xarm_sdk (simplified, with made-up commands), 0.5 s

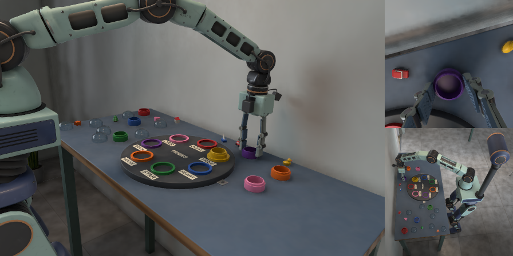R 643 -271 33, 0 1 -100, -2 -100 -1, 53. Base. Camera -142 -792 412, 66 67 -33, 72 -69 4
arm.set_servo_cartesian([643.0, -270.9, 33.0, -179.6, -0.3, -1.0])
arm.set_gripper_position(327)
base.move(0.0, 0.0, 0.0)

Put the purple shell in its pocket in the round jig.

arm.set_gripper_position(264)
base.move(-0.2, 0.0, 0.0)
